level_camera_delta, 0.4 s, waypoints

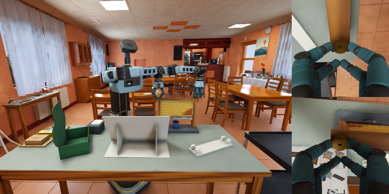R 97 285 1133, 0 100 0, 100 0 4, 22, tips 18 -20 131, 19 19 131, -19 8 128, -19 -7 128. L 428 286 1140, 0 100 0, 9 0 100, 22, tips 19 19 130, 19 -19 131, -19 -8 127, -19 7 127. Base. Camera 590, 0 24 97, 100 2 0

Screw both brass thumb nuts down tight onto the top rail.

R483500508500626500485t500508497i500488496m500499500r500500499 L488500483499626500485t500491497i500514495m500501499r500499500 B500500500
